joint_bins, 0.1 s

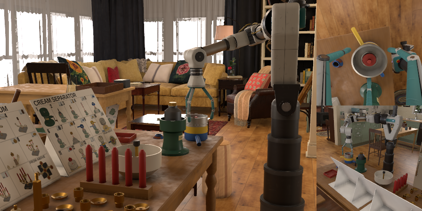R joints 76 78 -94 111 -100 74 80, 396 -354 108, 0 0 -100, -71 70 0, 132, tips 0 -72 200, 62 36 200, -63 36 200. Torso joints 406. Base. Camera 63 1535 457, 26 -95 -15, -96 -26 -1

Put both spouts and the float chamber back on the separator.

122 125 126 124 125 121 128 193 128 128 128 128 128 128 128 128 128 128 128 128 128
